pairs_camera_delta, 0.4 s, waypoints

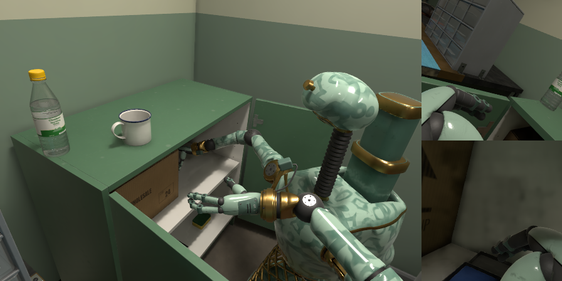R -182 100 1230, -60 80 6, -77 -60 23, 81, tips 13 -9 104, 17 88 105, 3 88 105. L 0 105 576, -62 -22 75, 78 -29 56, 81, tips 13 10 103, 18 -89 104, 3 -89 105. Camera 749, 6 -87 -49

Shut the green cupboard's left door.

R: position x=+96 y=+26 z=-62 rotation rx=-8.8 ry=+5.9 rz=-11.4 thumb thumb_x=-1 thumb_y=+0 thumb_z=+0 index index_x=+0 index_y=+1 index_z=+0 middle middle_x=+0 middle_y=-1 middle_z=+0 | L: position x=-19 y=+31 z=-94 rotation rx=-7.2 ry=-0.1 rz=-11.5
